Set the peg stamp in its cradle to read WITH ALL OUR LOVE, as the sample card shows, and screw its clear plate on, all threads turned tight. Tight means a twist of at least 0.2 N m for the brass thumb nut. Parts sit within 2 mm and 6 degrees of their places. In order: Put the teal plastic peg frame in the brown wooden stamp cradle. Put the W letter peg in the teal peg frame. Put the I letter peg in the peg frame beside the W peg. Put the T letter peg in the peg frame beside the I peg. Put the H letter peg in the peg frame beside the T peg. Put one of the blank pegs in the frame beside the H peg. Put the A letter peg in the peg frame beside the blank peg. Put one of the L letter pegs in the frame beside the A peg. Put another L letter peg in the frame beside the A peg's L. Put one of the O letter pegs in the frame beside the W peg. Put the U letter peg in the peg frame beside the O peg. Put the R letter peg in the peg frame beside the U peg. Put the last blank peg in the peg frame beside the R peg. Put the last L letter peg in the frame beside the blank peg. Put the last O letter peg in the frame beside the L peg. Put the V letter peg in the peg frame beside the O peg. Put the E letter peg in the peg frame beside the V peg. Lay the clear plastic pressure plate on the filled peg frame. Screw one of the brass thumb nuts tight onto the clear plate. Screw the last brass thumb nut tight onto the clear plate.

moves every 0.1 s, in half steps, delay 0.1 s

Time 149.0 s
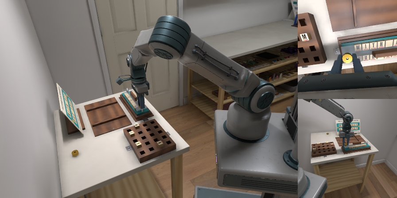C531 R480640467499600500474500596026e512541395

R500504500500604500500e477540474
R500504502498604500500
R500504500498604500500
R500504500498604500500e482540478
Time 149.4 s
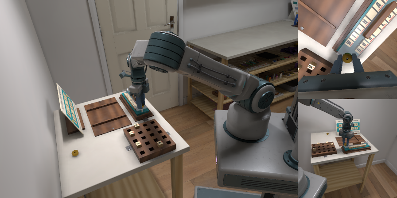C531 R480640467500600500549500587026e507549389

R500504500498604500500
R500504502500582500500
R500504502500540500500
hold
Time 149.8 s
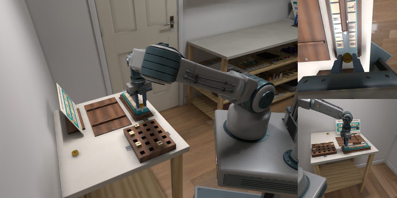C531 R480640467500600501592500539026e504556386

hold
R500504500500498500510
R500504500500498500509
hold
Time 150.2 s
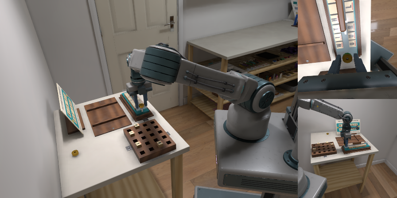C531 R480640467500600501592500538036e504557385

R502500502
R502500500500492500500
R500500500500454500500e504488506
R500498500500414500500
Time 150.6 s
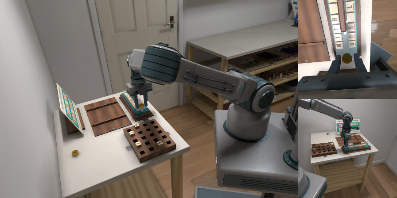C531 R480641467500600501590500544035e504556386

R500498500500394500500
R502498500500390500500e518462520
R500500500502390500500
R500500500502390500500
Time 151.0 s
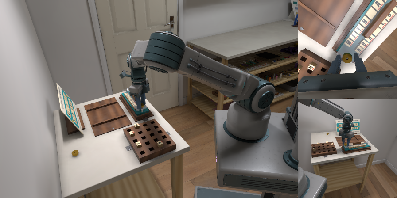C531 R480640467500600500532500595035e507549389

R500498500500388500500
R502498502500390500500e519466530
R500500502500390500500
R500500500502390500500
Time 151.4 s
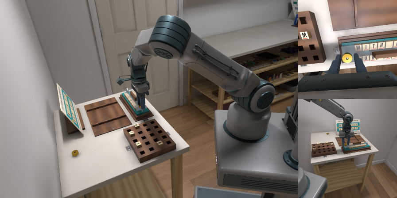C531 R480640467499600500452500588035e512541395

R500498500502390500500
R502500500500390500500
R500500500500390500500e519474534
R500500500500390500500
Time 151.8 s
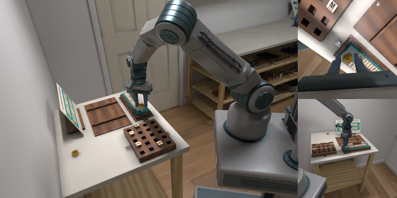C531 R480640467499600500403499523035e517533403

R500500498500390500500
R500500500500390500500
R500498502502390500500
R500498500502390500500e519484530
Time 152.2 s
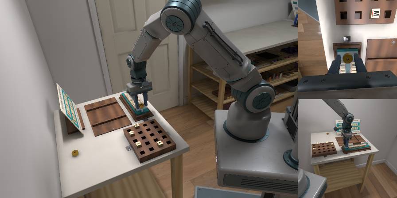C531 R480640467499600500412499453035e521528411

R500500500500390500500
R500500500500390500500
R500500500500390500500
R500500500500390500500
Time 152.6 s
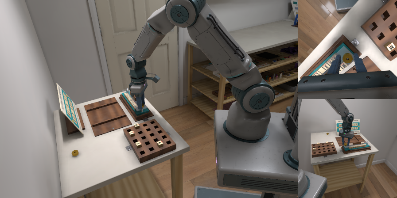C531 R480640467499600500486500401035e526525418

R500500500500390500500e517492526
R500500500500390500500
R500500498502390500500
R500498500502390502500
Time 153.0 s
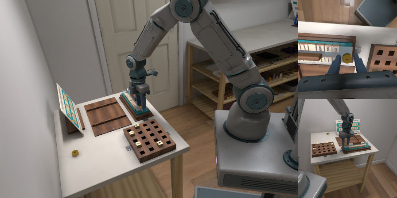C531 R480640467500600500563500423035e529523425

R502498500500390500500
R502500500500390500500
R500500500500390500500e513498526
R500500500500390500500
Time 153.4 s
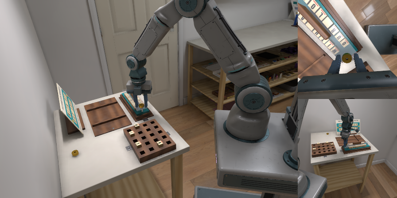C531 R480640467500600501599500484035e533521431

R500500500500390500500
R500500500500398500500
R500500500500436502500
hold
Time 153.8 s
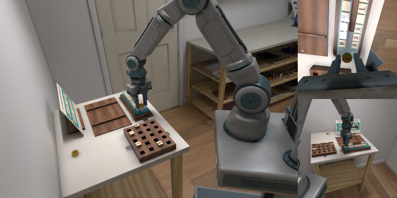C531 R480640467500600501580500561035e536521437

R500500500500498500500
R500500500500500498465
hold
hold
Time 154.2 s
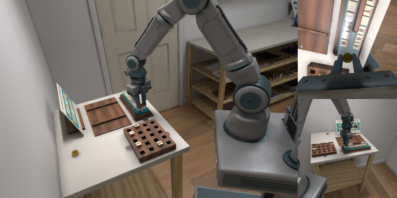C531 R480640467500600501573500568024e537521438

hold
R500500500500508500500
R500500500500546500500
R500500500500588500500e485500474
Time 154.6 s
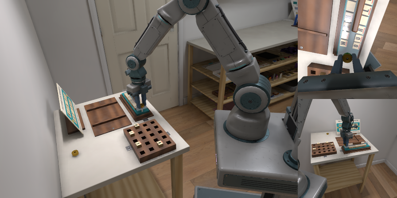C531 R480640467500600501577500563024e536521438

R500502500500608500500
R500502500500610500500
R500502500500610500500
R500502500500610500500e483506468
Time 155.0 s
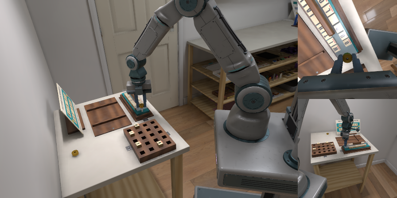C531 R480640467500600500599500490024e533521432

R500502500500610500500
R500502500500610500500
R500502500500610500500
R500502500500610500500e481510466
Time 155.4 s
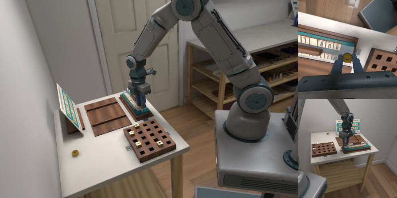C531 R480640467500600500560500420024e530522426

R502502500500612500500
R502502500500612500500
R502502500498610500500
R500502500498610500500e477516464
